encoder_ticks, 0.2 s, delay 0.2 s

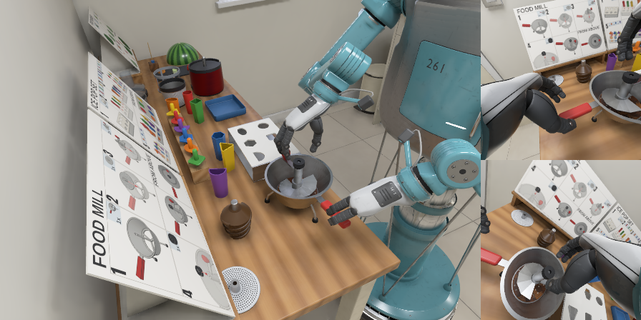R joints 38 20 -47 125 5 -114 62, 438 -119 961, 0 0 -100, 97 -25 0, 52, tips 15 13 124, 24 80 126, 6 80 125. L joints 25 29 -43 120 20 -67 65, 440 50 910, 0 -50 -87, -100 0 0, 50, tips 15 -14 124, 24 -79 126, 6 -79 125. Torso joints 345. Base. Camera 799 338 1404, -31 -71 -63, -89 45 -8
2480,2272,1514,3468,2107,752,2757,52,15,13,124,24,80,126,6,80,125,2333,2377,1554,3417,2278,1282,2791,50,15,-14,124,24,-79,126,6,-79,125,345,0,0,2048

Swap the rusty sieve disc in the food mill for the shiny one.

2712,2376,1345,3508,2333,733,2984,52,15,13,124,24,80,126,6,80,125,2371,2378,1569,3479,2299,1206,2806,50,15,-15,124,24,-78,126,6,-79,125,312,0,0,2048
